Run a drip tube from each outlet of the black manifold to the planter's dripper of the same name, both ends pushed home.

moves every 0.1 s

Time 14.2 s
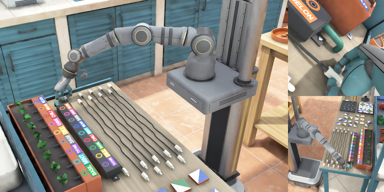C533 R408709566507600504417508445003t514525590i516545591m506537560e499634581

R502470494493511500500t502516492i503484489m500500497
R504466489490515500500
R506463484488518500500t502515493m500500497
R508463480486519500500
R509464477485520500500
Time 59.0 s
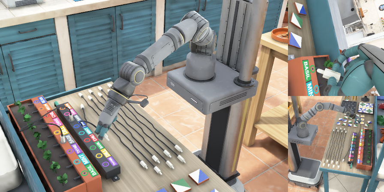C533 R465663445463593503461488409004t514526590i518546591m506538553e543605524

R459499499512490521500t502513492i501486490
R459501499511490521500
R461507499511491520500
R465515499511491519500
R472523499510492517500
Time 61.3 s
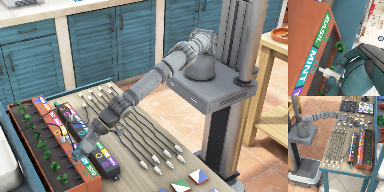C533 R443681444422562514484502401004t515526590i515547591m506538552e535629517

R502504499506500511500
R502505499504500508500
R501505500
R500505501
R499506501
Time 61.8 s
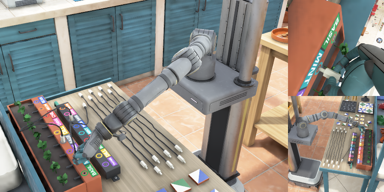C533 R443683444418554517484506402004t515526590i515547591m506538552e539634515

R499507501
R500508502
R500510502m500500501
R500511503t500506496i502492495
Rt500508495i502490494
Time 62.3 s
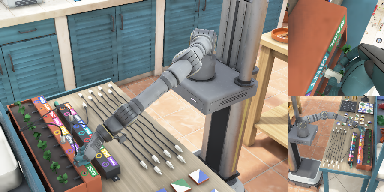C533 R443686444417554516484505401004t514526590i516547591m506538553e539636514

Rt501509495i502488493
Rt502510495i501486492
Rt503511494i501485490
Rt504512494
Ri502484490
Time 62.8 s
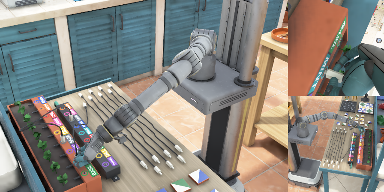C533 R444686444417554516484505401003t512527589i516548592m506538553e539636514

hold
hold
hold
hold
hold
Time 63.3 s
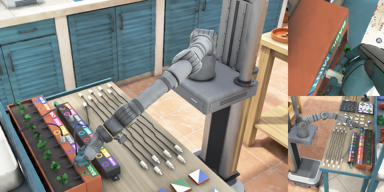C533 R444686444417554516484505401004t513527590i516547592m506538553e539636514

hold
hold
hold
hold
hold
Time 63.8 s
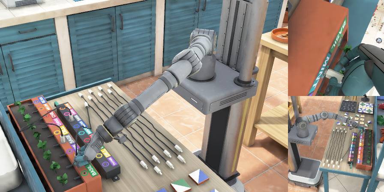C533 R444686444417554516484505401004t513527590i516547592m506538553e539636514

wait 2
R498503502t502508497i502489494
R498502502t501502499i501497499
R498501502t500499500i500501500
R498500502t500498500
R498495502499501500500t500497500i499502500
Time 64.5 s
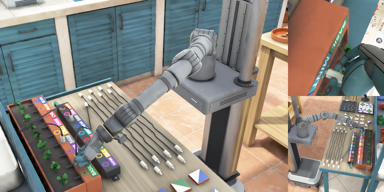C533 R443686444417554517484505401005t513526590i516549592m506538553e539636514

R498489502497502499500t500497500i500502500
R498484501496503499500t499497500i499503500
R499484501496503499500t500499500
R499487501497502499500t501501500i500504499m500499504
R499491501i500503500m500499506
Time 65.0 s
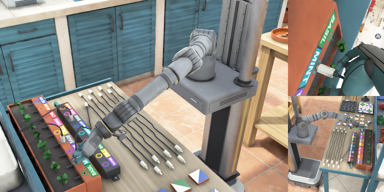C533 R443682444419556517480501402010t513523590i515553592m506537554e540633514

R499495501498501500500i500502500m500499506
Rt501501501m500500505
Rm500500505
R500500501500500500500
Rm499500503
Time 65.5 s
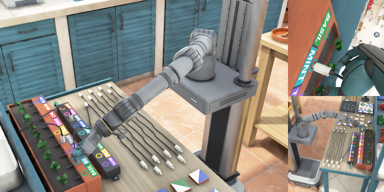C533 R443680444419556517480500402009t514524591i515554592m506536562e540633514

Rm499501502
Rt500505500i500495500m500500501
R500500500m500500499
R500501500i500495500
Ri500496500
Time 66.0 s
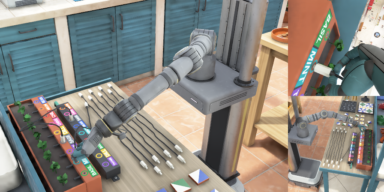C533 R443681444419556517480500402002t514528591i515550592m505536562e540633514

R500502501
R500503501t500497499i500498499
R500505501t501503498i501494497m500500499
R499507501t502510494i502488493m500500498
R498509501t504517491i504484489m500500497
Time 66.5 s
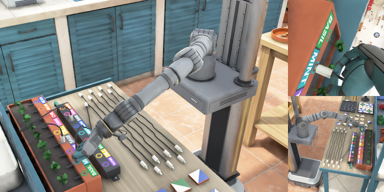C533 R443682444419556516480500402000t513529589i517547591m505536561e540633514

R497511502t504517491i503483488
R497513503t504516492m500500497
R497515504t505514493i503484489
R497516504t505513495i503485491m500500497
R498518504t505511496i503486492
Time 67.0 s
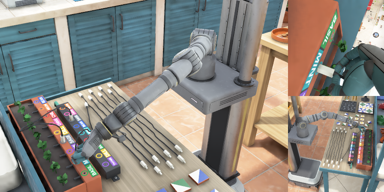C533 R443683444418555516480499402000t511531588i516547591m505537557e539635514

R499515503t505509497i503487493m500500497
Ri503488493
Rt505507498i502489493m500500498
Rt506506499i502489494m500501498
hold
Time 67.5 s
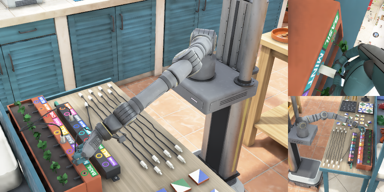C533 R443684444418556516480499402000t509531587i518548593m505537553e539636514

Rt506507499i500488493
Ri499488492
R499506502t506503501i498492494m500500502
R501500501t505496503i497501497m500499506
R506494499t505490505i498509499m500500507
R514488497t506496504i500504500m500499507
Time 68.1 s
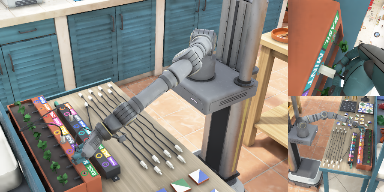C533 R443684444419556517480500402003t510528588i515550591m505537558e540635514

R525478496t506491504i499508500
R532467495t502490501i498510500
R537457498500503500500t499486501i498515500
R536452504499506499500t498484504i499517505e543471498
R525458523499510498500t498488505e542471502
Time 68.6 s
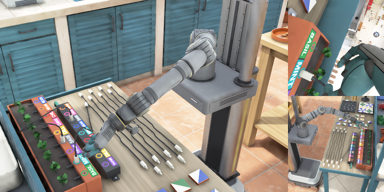C533 R455671443419556518478500402028t514512593i513568593m505536562e552624512

R512469543498513498500i500507504e536471505
R498483559498515498500e527474507
R489494567498516498500
R484501569498517498500
R483504569499517498500
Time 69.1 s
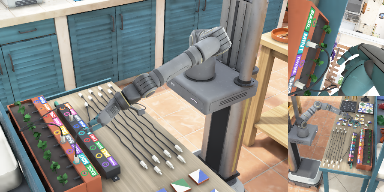C533 R456664464426559531460498409039t513504596i513575597m505536562e563614515

R482504569499517498500
R482504569498517497500
R482504569498517497500
R481504569498517498500
R482504568498517498500
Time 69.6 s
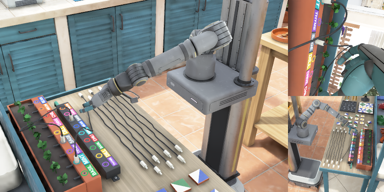C533 R449665492437562546440497420039t513504597i513575597m505536562e563610517

R482504568498517498500
R482503569498516497500
R481504569498516497500
R482506569498516498500
R482510567499517498500t500502497i500497497
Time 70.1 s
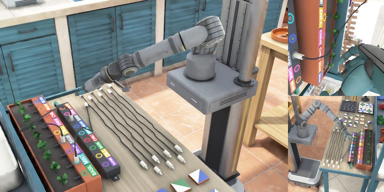C533 R443667520451566557423497436039t513504597i513575597m505536562e557606519

R483519564499517498500t500508494i500491494
R484530559498517497500t501511494i501488495
R486542551498516498500t501510496i501489497
R488551542498516498500i501495500
R490555533498515498500i500495500
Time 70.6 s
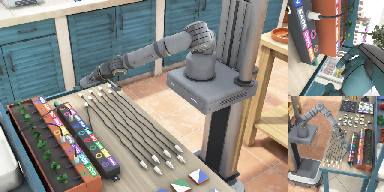C533 R437680543467568565410498456020t513516590i514561592m505536562e546613518

R492554526498515498500
R494546519498513498500
R496536514499511498500t500502501e489540494
R498522508499507499500i500499500e494528496
R499511504t500503500e498514498
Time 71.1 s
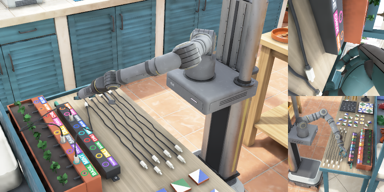C533 R435697551481570568404500472016t514519591i514558592m505536562e539629515

Rt500503498i501495498
Rt500501500i500499500
Rt501501500i500501500
hold
R499502501
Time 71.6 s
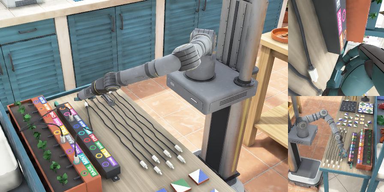C533 R435698551481571568404500473013t514521590i514557591m505536562e539630515

R499507502
R499513504500499500500
R499518506500498500500
R498521506
R498523506500498500500
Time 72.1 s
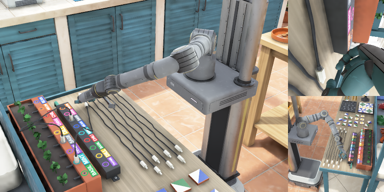C533 R435703552480571568404500472013t515521590i514558591m505536562e537633516

R499521504
R499515503
R499509501t500505500i500495500
R500505500
R500505501
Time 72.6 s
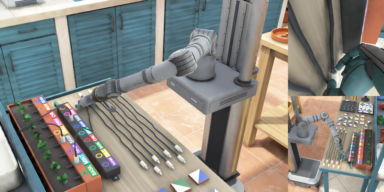C533 R435709553479571568404500471010t513523590i515555591m505536562e535636516

R499504501t502498500i501495500
Ri501495500
Rt502498501
Rt502499501i500495500
Rt502499501i500495500
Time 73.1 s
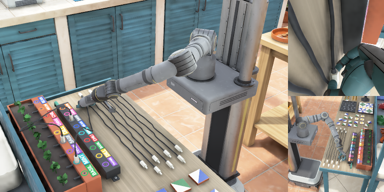C533 R434709553479571568404500470008t512522589i515549592m505536562e535636516

Ri500495500
R500502501i501495500
R500499499i500499500
R501495497499500500500t502505499i501495497m500500499
R501487493496501500500t503512497i502490493m500500498
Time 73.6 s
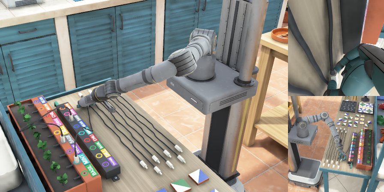C533 R434709553479571567404500471007t513522590i516546592m505536562e535636516

R501477488491502500500t503517493i503485489m500500497
R501468485486503499500t502512495i502489493m500500497
R501463484481504499500t501507496i501493496m500500497
R501459484479505499500t501506496m500500497
R501458484477506500500
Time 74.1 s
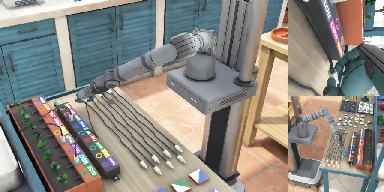C533 R435697546482583554403495475004t515525591i516546592m505536557e535619520

R501457485476506500500m500500497
R501457485476506499500
R501457486476506499500
R501457485476506499500t499505497m500501498
R501458484476506500500
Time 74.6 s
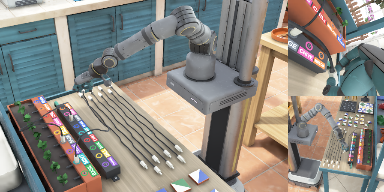C533 R436681539486596525402489486004t515525591i516546592m505537554e536600532

R501459482476506500500
R501463478476505499500
R502467473476505499500
R502474467476505499500
R503480462476506500500
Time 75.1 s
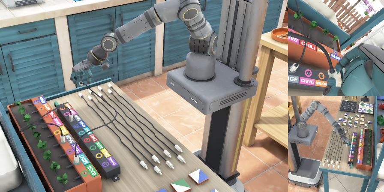C533 R436666529487599493401487498004t515525591i516546592m505537553e539590541

R503488459476506500500
R503493458476506500500e499497506
R503497457476506499500
R503498457477505499500
R503500463480504499500
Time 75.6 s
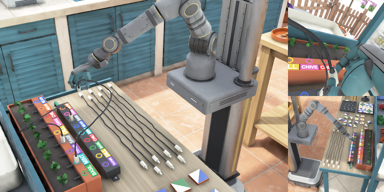C533 R438663511486592462401489510004t515525591i516546592m505537553e538589544

R502502471484504500500
R502505478487503500500
R502506480489503500500e476498533
R502510482489503499500e467502543
R502511483487503499500
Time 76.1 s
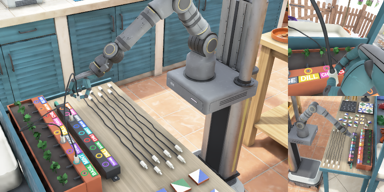C533 R439665500484583447402492517004t515525591i516546592m505537553e531588554

R501513483485503500500
R501517484483503501500
R500526487481503501500
R500534491480504500500
R500540495480504500500t499506496i502491494
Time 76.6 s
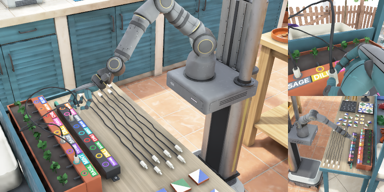C533 R439673495481572433403496523004t515525591i516546592m505537553e515597569

R501541497484503500500
R501539498489502500500
R501534499t499505497i502491495
R501527499498500500500
R500520500
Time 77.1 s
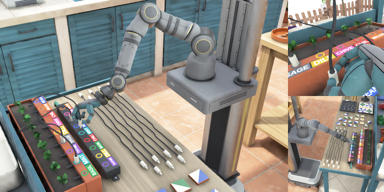C533 R439689493479559422404500527004t514525591i517546592m505537553e504613576

R500511500
hold
hold
hold
hold
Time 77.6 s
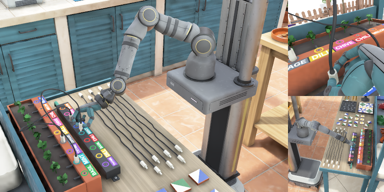C533 R439692493479559422404500526004t513525591i517546592m505537553e504615576

hold
hold
hold
hold
R499504503502500494500
R498508504504500489500
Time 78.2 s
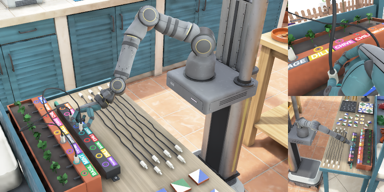C533 R439693493481560423404503526004t513525591i517546592m505537553e504615576

R498508504504500489500t501505497
R498507502
R499506501
R500506500
R500507500
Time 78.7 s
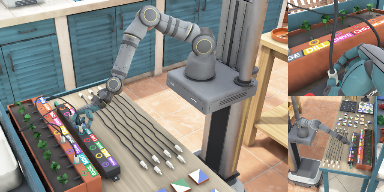C533 R439696494485564424404510527004t514525591i517546592m505537553e504614573

R501508500
R501510500
R502510499t500507496i500490494
R502509499t500508495i501489492
Rt500510495i501487491
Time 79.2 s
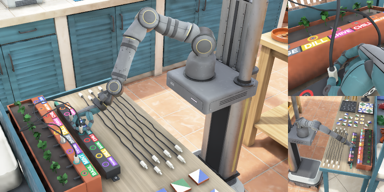C533 R439698494485564424404509527004t515525590i517546592m505537553e503616573

Rt501511495i501486490
Rt501512494i503484488
Rt501513493i504483487
hold
R502503499t500513493
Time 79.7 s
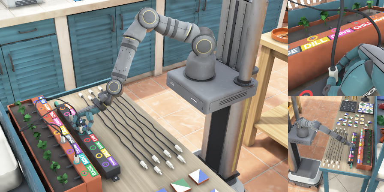C533 R438699494485564424404509527004t516525590i516547592m505537553e503616573

hold
hold
hold
hold
hold
Rt500512495i503485489
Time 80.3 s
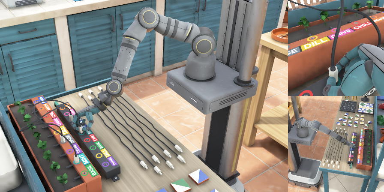C533 R438698494485564424404509527004t515525590i516547592m505537553e503616573

Rt500506498i502492496
R502502499t500499500i499500500
Ri500501500
Rt500498500i499502500
Rt499497500i499502500
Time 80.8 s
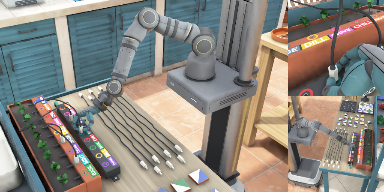C533 R439699494485564424404510527006t516524590i516548592m505537553e503616573

Rt499496500i499504500
Rt500498500
Rt500501500
Rt500503500i499504499m500499504
R500498500m500499506
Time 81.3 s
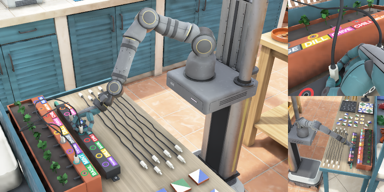C533 R439699494485564424404510526010t515523591i515553592m505537555e503616573

R500494500500499502500i500502500m500500507
R500488499501496504500m500500505e501498507
R500484499501495506500m500500504e502496509
R500483499501494507500m500500502
R500486499501495506500
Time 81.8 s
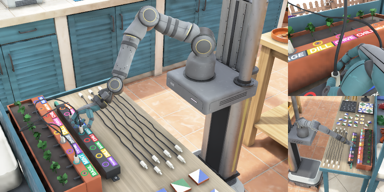C533 R439694494485564424402503522009t515524590i515555592m505536562e504615575

R500490499501496504500
hold
R499497500500499501500
hold
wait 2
R500500502t499504500i500496500
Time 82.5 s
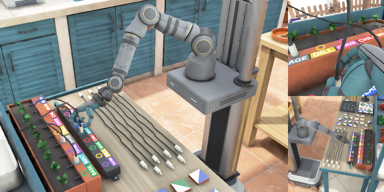C533 R439692493486564424402500519009t515524590i515555592m505536562e504614576

R500501503t499505500i500495500
Rt500504500i501495500
R500502502i500496500
R500503501t500501500
R500504500t500501500
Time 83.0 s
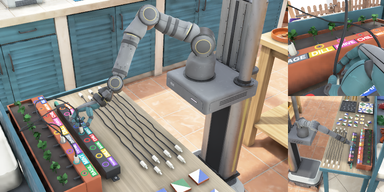C533 R439693494486564424402500519001t515529590i515549592m505536562e504615577

R500506499
R500508498t500505497i501492496m500500499
R500511497t501512493i503486491m500500497
R501513496t501516490i504483489
R502515496t500515491i503485490m500500497
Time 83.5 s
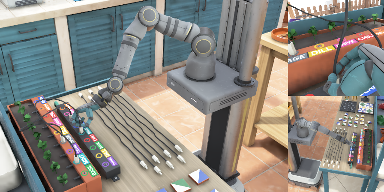C533 R439694494485563424402499519000t517530589i516546590m505536560e503616576

R503516497t500515492i503486492m500500497
R502515498t500514493
R502516499t500513493i502487493m500500497
Rt499512494
Ri502488494m500500498
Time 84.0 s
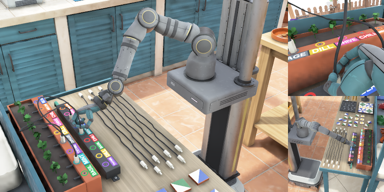C533 R439695493484563424402498519000t517531588i517546589m505536556e503618576

Rt499514493i502486493m500500498
Rt500515492i503485492
Rt500516492m500501498
Ri503485491
Rm500501499
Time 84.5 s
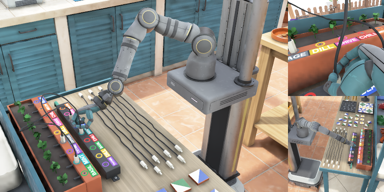C533 R439695493484563424402498519000t517531588i516545589m505537553e503618576

hold
R502512500t500514493i503487493m500500501
R501504501t498505498i500496499m500499504
R500498503t497494503i498508502m500499507
R501494508t497491503i498512503
R501488514t497492503i498510503
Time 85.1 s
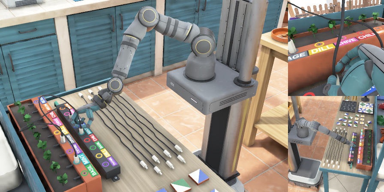C533 R439694494485564425402500519007t515525590i515554591m505536559e503616576

R503479519t497488501i498511501m500500502
R504470522502499500500t498488501i498512500m500500503
R505463522506498501500t499486502i499515503
R504459522512496502500t500487505i499513505
R503456521516495503500
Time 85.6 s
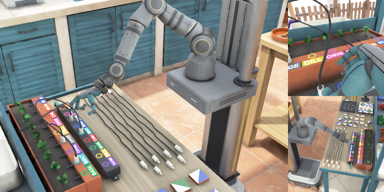C533 R441682503487569429401497516035t513507595i513572596m505536562e510604580

R502456521519494503500t500495503
R501457523521493503500i500501501
R499461528522493503500
R496467534523493504500
R493474539523493504500
